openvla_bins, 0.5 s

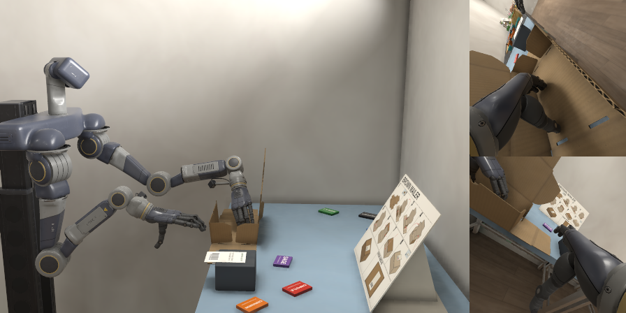R -169 268 1617, 41 90 15, 91 -39 -15, 96, tips 15 -36 107, 21 130 107, 3 130 108, -13 130 104, -31 125 83. L 34 258 1876, 30 94 14, 11 -18 98, 91, tips 11 6 124, 17 -101 125, 4 -99 125, -12 -100 122, -28 -100 105. Base. Camera 1486, -1 -98 -20

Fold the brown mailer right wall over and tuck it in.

128 128 128 128 128 128 255 128 128 128 128 128 128 128 128 128 128 128 128 128 128 128 120 127 128 128 128 128 201 128 125 128 128 129 128 128 128 128 128 128 128 128 128 128 128 128 128
